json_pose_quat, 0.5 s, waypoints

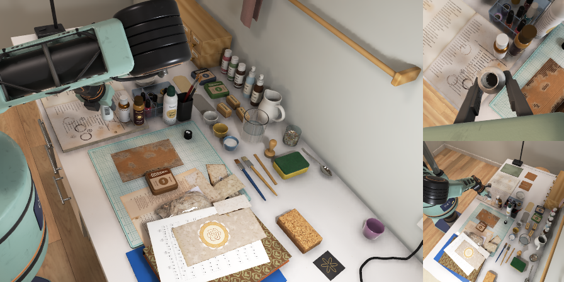R 421 242 108, 37 35 -86, 77 -64 7, 34. Camera 167 -633 883, 43 57 -70, 86 -49 12
{"arm": {"position": [0.421, 0.242, 0.108], "rotation": [0.080, -0.870, -0.418, -0.249], "gripper": 0.034}}

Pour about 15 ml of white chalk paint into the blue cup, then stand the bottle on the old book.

{"arm": {"position": [0.378, 0.328, 0.084], "rotation": [0.103, -0.891, -0.357, -0.261], "gripper": 0.024}}
